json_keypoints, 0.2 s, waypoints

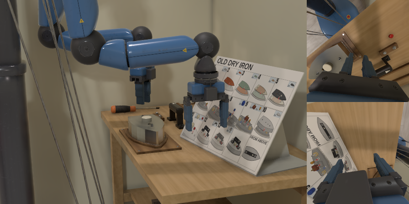R 420 -300 912, 0 1 -100, -100 0 0, 94. L 338 111 906, 0 0 -100, 71 70 0, 29. Base. Camera -77 -1615 1296, 25 94 -22, 97 -26 -3
{"right": {"points": [419.3, -300.6, 1032.5, 476.9, -299.8, 912.7, 362.9, -300.0, 912.2]}, "left": {"points": [337.9, 111.4, 1026.2, 355.3, 128.8, 906.2, 320.2, 94.0, 906.2]}, "base": [0.0, 0.0, 0.000]}

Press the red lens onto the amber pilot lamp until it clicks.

{"right": {"points": [419.6, -300.7, 1032.0, 477.1, -300.0, 912.3, 363.1, -300.1, 911.8]}, "left": {"points": [342.2, 138.9, 1025.9, 356.8, 158.7, 905.9, 327.5, 119.0, 906.0]}, "base": [0.1, 0.1, 0.000]}
